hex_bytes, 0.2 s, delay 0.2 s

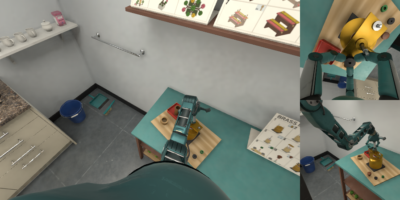R 249 746 443, 0 100 -1, -71 -1 -70, 24, tips 0 -20 135, 17 10 135, -18 10 135. Base. Camera 918, 0 78 62, 100 0 0

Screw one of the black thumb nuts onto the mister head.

8017FE80D7F0816D57F4B8008437CF7A47CB7B68597C07B7800800800
